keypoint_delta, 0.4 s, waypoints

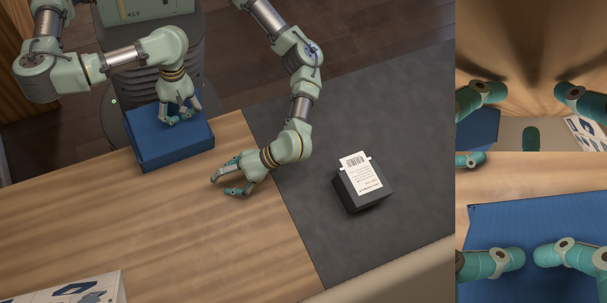R -62 1039 542, 8 96 -25, -97 13 21, 14, tips 0 -14 137, 13 4 136, -15 8 138. L 60 1156 405, -72 67 -17, 53 37 -77, 49, tips 0 32 147, 28 -16 146, -28 -16 146. Base. Camera 2024, 6 92 39, 100 -6 0

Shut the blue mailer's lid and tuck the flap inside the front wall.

R500500500506500500495501503t500498506i507510510m498500504 L500500500497498504502502497t500500500i500500500m500500500 B500500500
